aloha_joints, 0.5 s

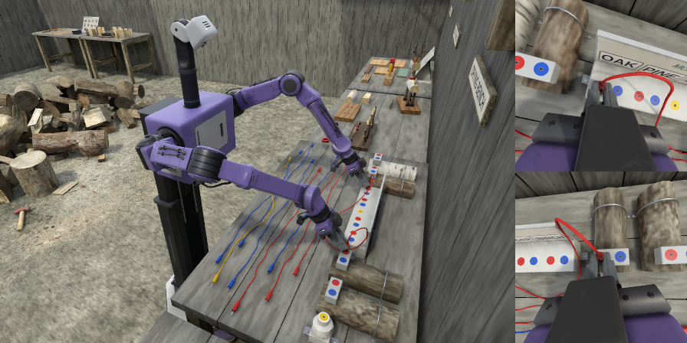R joints 107 18 46 77 -93 -39 75, 698 -107 120, 61 10 -79, 16 -99 0, 12. L joints 120 11 -2 82 32 1 -37, 683 343 85, 61 8 -79, 13 -99 0, 11. Torso joints 787. Base. Camera 821 -894 883, -41 74 -53, 88 47 -2
[2.089, 0.185, -0.040, 1.432, 0.566, 0.021, -0.654, 0.12, 1.866, 0.313, 0.810, 1.344, -1.616, -0.675, 1.305, 0.12, 0.787, 0.000, 0.000, 0.000]

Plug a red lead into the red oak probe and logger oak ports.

[2.025, 0.155, -0.065, 1.360, 0.600, -0.040, -0.617, 0.00, 1.819, 0.287, 0.812, 1.281, -1.572, -0.668, 1.250, 0.00, 0.786, 0.000, 0.000, 0.000]
